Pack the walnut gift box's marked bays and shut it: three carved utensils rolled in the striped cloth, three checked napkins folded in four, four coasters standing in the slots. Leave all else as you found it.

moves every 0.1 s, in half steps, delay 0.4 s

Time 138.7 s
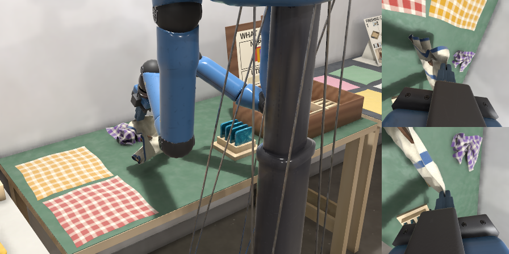C526 R489674663475590536448457573002e569648606 L456673632473588538449453572002e492648537

R482510524497500497500 L486502519
R482512524497500497500 L488502519
R485514522497500497500 L488502519
R488518519497500497500 L486504519
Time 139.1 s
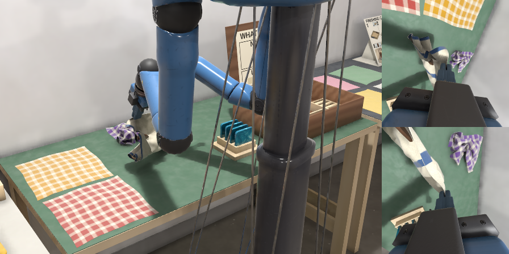C526 R485676669477591533447459575002e563648610 L453673637473588538449453572002e491647542

R488522517495500496500 L486504519
R489526515493500496500 L486506517
R490526514493500496500 L488506517
R490524512495500496500 L490508514
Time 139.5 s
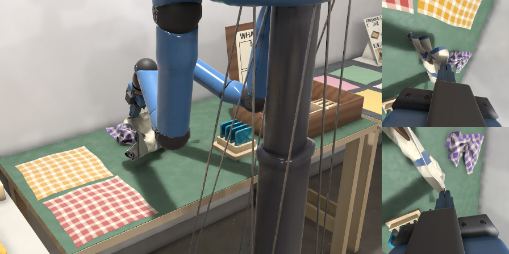C526 R481679675479593530446463576002e557647614 L450674641473588539449453572002e489646546

R493520510495500496500 L493508510
R496514507497500497500 L496506507
R497508503 L496502505
R499504502498500499500
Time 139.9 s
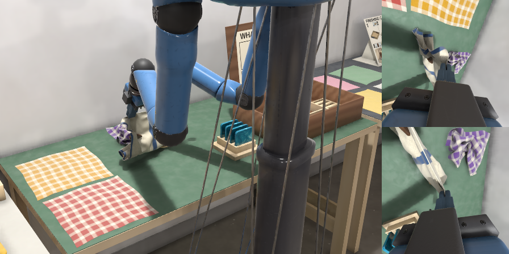C526 R478685678482595526445468577002e552646618 L447675645473588539449453572002e488645550

hold
L501500498
hold
R501498498500500500527
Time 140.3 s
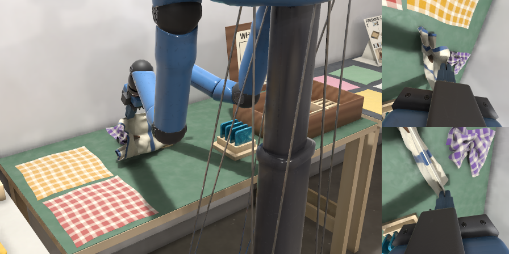C526 R477688680484596523444472578002e550646620 L446677647473588539449453572002e487645551

hold
hold
hold
hold
hold
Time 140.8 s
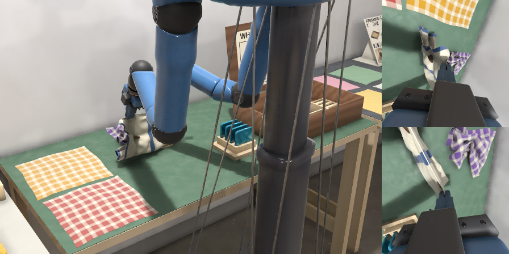C526 R477688680484596522444472578002e550646620 L446677647473588539449453572002e487645551

R502500501500500500504
R503496503
R509490505500500500511
R515482511
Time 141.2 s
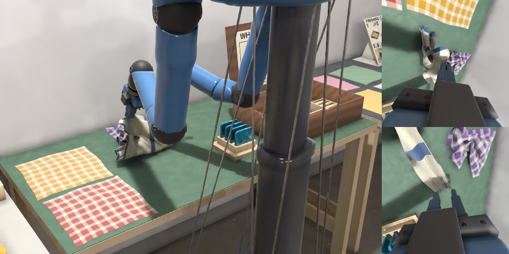C526 R477688680484596522444472578029e550646620 L446677647473588539449453572002e487645551

R523478513500500500507
R531484514493500502500
R536496513486500504504
R541508510482498505500
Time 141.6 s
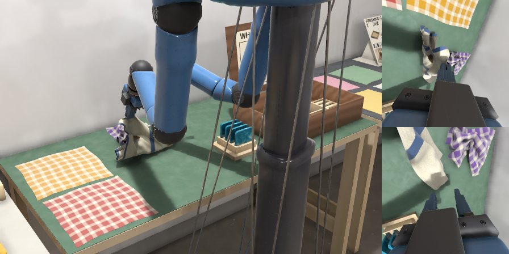C526 R478687681484596522444472578044e550646620 L446677647473588539449453572002e487645551

R542518505479496508503
R543524503474496509500
R543524503475498507504
R542524505475498507500
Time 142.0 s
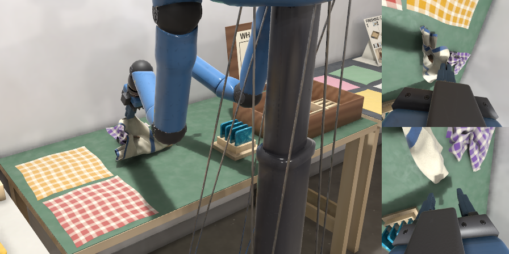C526 R485685684482597516445477580055e552646621 L446677647473588539449453572002e487645551

R543524503474498509500
R539522504479498508500
R532518504482498505503
R522512503486498504500
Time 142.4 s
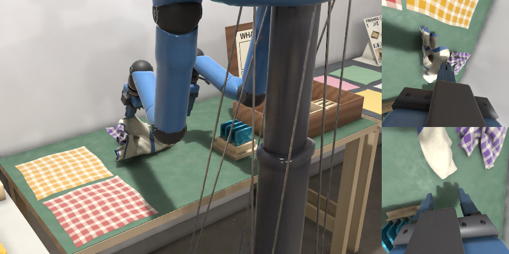C526 R495690685475597497444488582062e556646622 L446677647473588539449453572002e487645551

R515508500493498502500
R507504498497500501500
R503500499498500499500
hold
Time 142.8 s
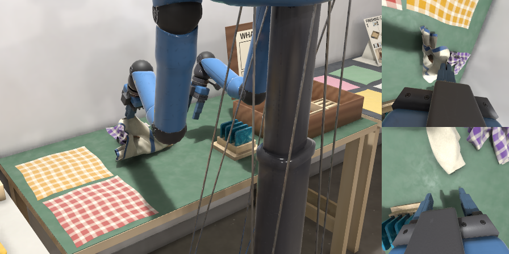C526 R503694686470594481443498582065e557646626 L446677647473588539449453572002e487645551

hold
hold
L500496500
L502494501
